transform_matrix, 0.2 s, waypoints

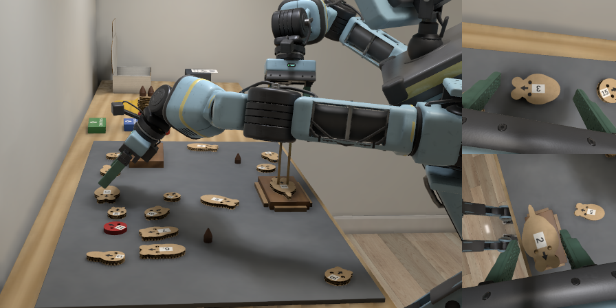R 409 -15 209, -10 39 -91, 97 25 0, 62. L 788 103 66, 62 11 -78, 18 -98 0, 110. Base. Camera 272 1290 515, 19 -94 -30, -98 -21 4
right matrix: -0.232 0.967 -0.105 0.409 0.884 0.254 0.392 -0.015 0.405 -0.002 -0.914 0.209; gripper: 0.062
left matrix: 0.763 0.181 0.621 0.788 0.140 -0.984 0.114 0.103 0.631 0.000 -0.776 0.066; gripper: 0.110
base: 0.000 0.000 0.000

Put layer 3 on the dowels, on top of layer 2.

right matrix: -0.206 0.967 -0.147 0.413 0.776 0.253 0.578 -0.025 0.596 0.005 -0.803 0.209; gripper: 0.041
left matrix: 0.763 0.181 0.620 0.788 0.139 -0.984 0.115 0.102 0.631 -0.001 -0.776 0.066
